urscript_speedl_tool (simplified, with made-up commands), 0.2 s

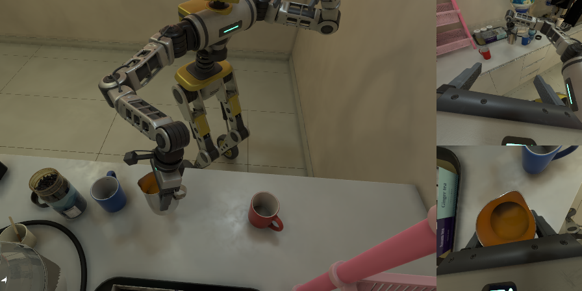R -146 631 310, -26 94 -20, -40 8 91, 79. L 242 353 824, -51 43 -74, -74 22 64, 110. Camera 749, 2 80 60, 100 -2 0

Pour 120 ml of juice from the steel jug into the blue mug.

right: speedl(in_tool([0.142, 0.027, -0.109, 0.22, -0.43, 0.38]), a=5)
right: rq_move(95)
left: speedl(in_tool([0.000, 0.000, 0.000, 0.00, 0.00, 0.00]), a=5)
left: rq_move(0)
